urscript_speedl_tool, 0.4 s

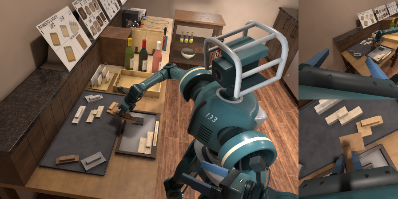R -100 875 981, -41 90 15, 37 1 93, 22. L 161 485 333, -78 24 58, 62 43 66, 110. Base. Camera 982, 5 61 79, 100 -8 0

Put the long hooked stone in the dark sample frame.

speedl(in_tool([-0.022, 0.056, -0.006, -0.49, 0.02, 0.98]), a=5) # right
rq_move(255) # right
speedl(in_tool([0.000, 0.000, 0.000, 0.00, 0.00, 0.00]), a=5) # left
rq_move(0) # left
set_base([0.000, 0.000, 0.000])
